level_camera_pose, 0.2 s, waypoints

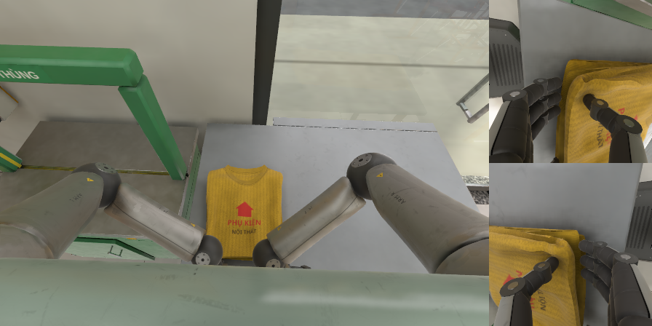R 93 792 122, 2 92 39, -1 39 -92, 29, tips 0 -26 145, 23 21 147, 0 21 147, -23 21 147. L -100 790 121, 1 92 40, 1 -40 92, 30, tips 0 27 145, 23 -21 147, 0 -21 146, -23 -21 146. Base. Head 2 58. Camera 848, 0 85 53, 100 0 0
R523698281502592539499539408029t500500500i500500500m500500500r500500500 L475698280501592540501460592030t500500500i500500500m500500500r500500500 B500500500 E500500

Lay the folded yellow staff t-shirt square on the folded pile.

R523698280501591540500540408039t500493500i500506500m500505500r500505500 L475697280502591540500460591035t500502500i500494500m500495500r500494500 E501499
